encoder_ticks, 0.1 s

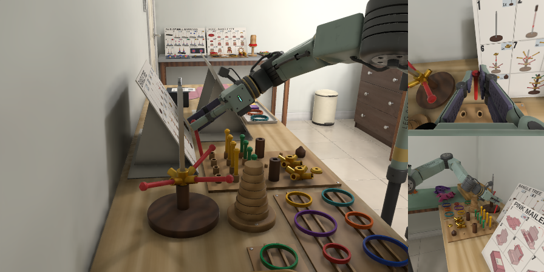R joints -4 110 99 124 137 79 -96, 632 -431 144, 75 -39 -53, -52 -84 -12, 14. Torso joints 613. Base. Camera 1105 224 399, -57 -75 -34, -80 60 0
2002,3298,3175,3455,3609,2952,951,14,613,0,0,2048

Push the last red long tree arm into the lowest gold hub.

1967,3280,3141,3363,3496,2882,1151,0,613,0,0,2048
